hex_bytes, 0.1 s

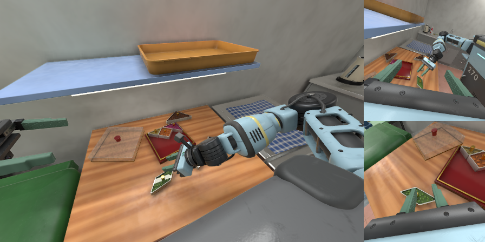R -57 448 261, -72 67 18, 24 0 97, 38. L -277 199 177, 87 22 43, 45 -5 -89, 110. Base. Camera 542, 0 65 76, 100 0 0

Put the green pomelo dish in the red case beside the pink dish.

7E77A97F183B8027D8A72800800800800800800000800800800
